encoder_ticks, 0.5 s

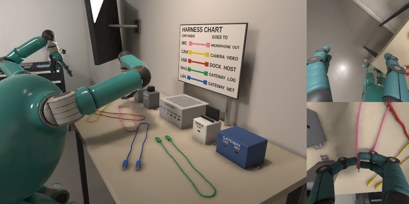R joints 132 40 -73 82 -78 98 89, 533 2 49, 0 -1 -100, -95 30 0, 3, tips 0 -10 128, 12 8 130, -12 11 130. L joints 141 125 -65 126 -67 111 -35, 340 419 165, 24 9 -97, 33 -94 0, 126, tips 0 75 145, 12 -74 147, -12 -74 147. Torso joints 305. Base. Camera -184 -991 432, 65 69 -31, 73 -68 0
3547,2506,1216,2979,1160,3168,3064,3,0,-10,128,12,8,130,-12,11,130,3648,3472,1304,3479,1291,3309,1649,126,0,75,145,12,-74,147,-12,-74,147,305,0,0,2048

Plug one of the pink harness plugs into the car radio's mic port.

3547,2624,1225,3083,1198,3191,3245,0,0,-2,124,12,2,126,-12,5,127,3648,3472,1304,3479,1291,3309,1649,126,0,75,145,12,-74,147,-12,-74,147,305,0,0,2048
